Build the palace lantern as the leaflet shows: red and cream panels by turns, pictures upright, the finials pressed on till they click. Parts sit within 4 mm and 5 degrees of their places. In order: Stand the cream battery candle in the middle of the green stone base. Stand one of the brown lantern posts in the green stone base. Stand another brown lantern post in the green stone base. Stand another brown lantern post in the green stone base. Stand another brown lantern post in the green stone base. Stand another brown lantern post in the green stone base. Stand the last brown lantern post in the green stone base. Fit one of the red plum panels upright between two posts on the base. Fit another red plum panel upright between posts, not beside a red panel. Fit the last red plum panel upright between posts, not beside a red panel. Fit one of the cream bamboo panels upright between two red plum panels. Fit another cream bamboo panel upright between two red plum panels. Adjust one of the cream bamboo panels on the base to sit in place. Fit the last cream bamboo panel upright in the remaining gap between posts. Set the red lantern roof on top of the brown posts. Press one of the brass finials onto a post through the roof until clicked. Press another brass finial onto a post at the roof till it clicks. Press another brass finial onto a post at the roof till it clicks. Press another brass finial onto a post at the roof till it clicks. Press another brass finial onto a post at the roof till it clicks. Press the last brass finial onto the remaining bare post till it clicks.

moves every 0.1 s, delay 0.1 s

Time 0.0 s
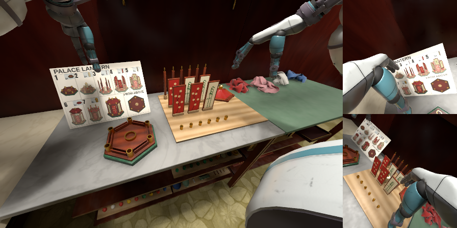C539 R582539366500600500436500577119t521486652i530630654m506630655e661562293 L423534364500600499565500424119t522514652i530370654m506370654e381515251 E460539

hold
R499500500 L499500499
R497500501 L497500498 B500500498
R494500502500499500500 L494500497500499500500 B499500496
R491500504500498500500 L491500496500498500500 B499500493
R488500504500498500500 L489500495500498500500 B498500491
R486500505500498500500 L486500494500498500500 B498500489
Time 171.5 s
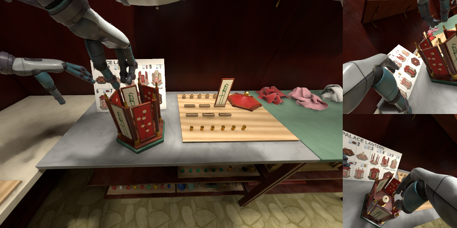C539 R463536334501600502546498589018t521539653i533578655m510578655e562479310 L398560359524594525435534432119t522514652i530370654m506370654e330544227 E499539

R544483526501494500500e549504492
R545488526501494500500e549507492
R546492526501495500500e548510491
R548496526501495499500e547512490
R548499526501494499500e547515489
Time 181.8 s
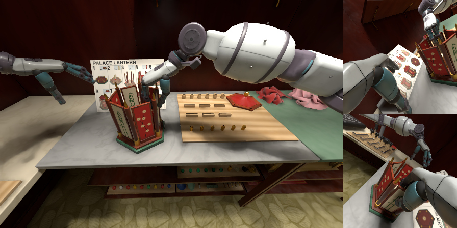C539 R484568346494600499400494500006t522544653i534570655m509570654e617534309 L398560359524594525435534432119t522514652i530370654m506370654e330544227 E499539

R500490500t500496500i500505500m500505500e501492499
R500480500t500494500i500507500m500507500e500486499
R500471500
R500466500t500499500i499502500m500501500
R502463501500501500500t500498500i499503500m500503500
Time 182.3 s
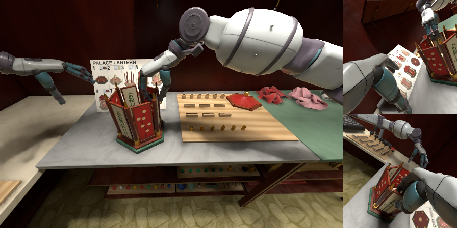C539 R484558346494600500400494500018t522538653i534577655m509577654e616529309 L398560359524594525435534432119t522514652i530370654m506370654e330544227 E499539

R507462503500503500500t500494500i500506500m500506500e502481496
R518461508500506500500t500491500i500509500m500509500e509480491
R530463514500509500500e515481486
R540472519499511499500e520485483
R545482522499512499500
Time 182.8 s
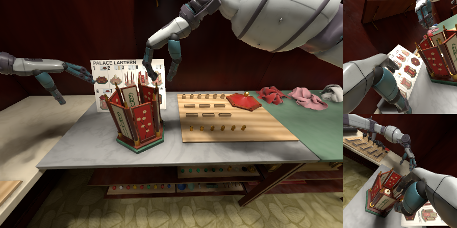C539 R494539350494600500401494510035t522530653i534586655m509585654e619520306 L398561360524594525435534432119t522514652i530370654m506370654e330544227 E499539

R547491523499512499500
R548497524500511499500e525501480
R549503524500510499500e524502480
R549505524500510499500e521504482
R548507524500510499500e519508484
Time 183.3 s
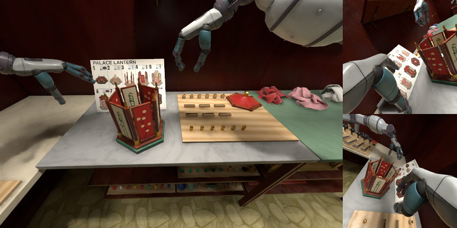C539 R520536363495600500405495531036t521530653i534586655m509586654e632519295 L398560359524594525435534432119t522514652i530370654m506370654e330544227 E499539

R548509524500510499500e518508484
R548510524500510499500e516506485
R548511523500509499500e514506486
R547511523500509499500e512505488
R547512523500510499500e512505487
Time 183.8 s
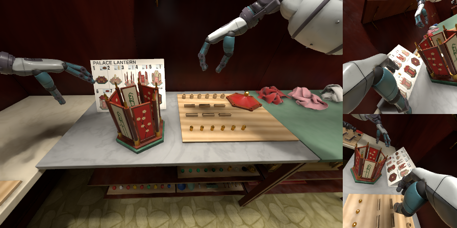C539 R546541376496600500412496547036t521530653i534586655m509586654e642523287 L398560359524594525435534432119t522514652i530370654m506370654e330543227 E499539

R547512523500510499500e511505489
R548513523500510499500e509506490
R547513522500510499500e508505491
R548514522500511498500e507505492
R547515522500512498500e506504493
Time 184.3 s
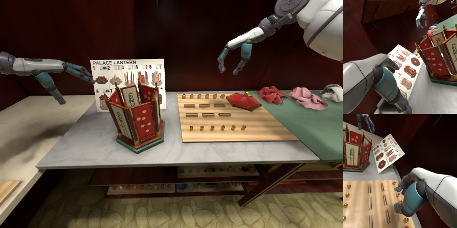C539 R572548388497600500423497563036t522530653i534586655m509586654e647526281 L398560359524594525435534432119t522514652i530370654m506370654e330544227 E499539

R546516522500512499500e505503495
R546516522500511499500
R547518522500511499500
R545520522500511499500
R544522521500511498500e501504498
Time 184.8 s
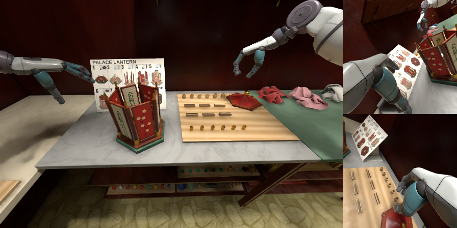C539 R598556400498600499438499578036t522530653i533586655m509586654e650529278 L398560359524594525435534432119t522514652i530370654m506370654e330543227 E499539

R542526520500511498500e500504501
R539529520500510499500e499507501
R533536517500508499500
R525537514501506499500
R515534507501504499500
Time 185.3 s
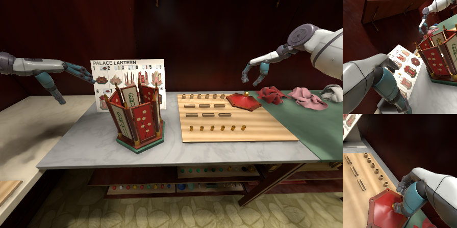C539 R618573410499600498453501588036t522530653i533586655m509586654e649534279 L398561360524594525435534432119t522514652i530370654m506370654e330544227 E499539

R505524503
R500512501
hold
hold
hold
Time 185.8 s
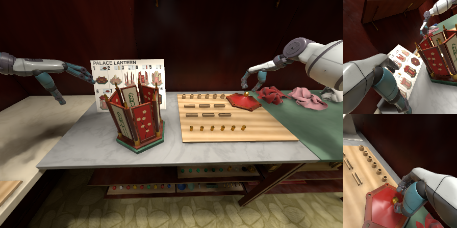C539 R621582412499600499455501589036t522530653i533586655m509586654e649538279 L398561359524594525435534432119t522514652i530370654m506370654e330544227 E499539

R499508499500501499500
R498516498t500501500i500498500m500499500
R498519498t500504500i500495500m500496500e502503499
R499515500
R500508500t500504500i500495500m500496500
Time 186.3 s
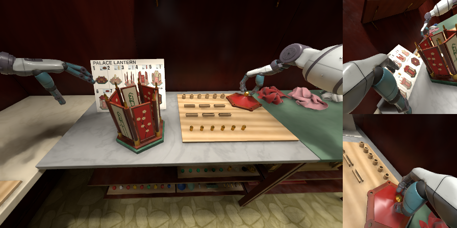C539 R620588411500600499456501590031t522532653i534583655m509584654e650539278 L398560359524594525435534432119t522514652i530370654m506370654e330543227 E499539

R500503500t500503500i500495500m500496500
Rt500503500i500495500m500496500
R500500500t500503500i500495500m500496500
Rt500503500i500495500m500496500
Rt500503500i500495500m500501500
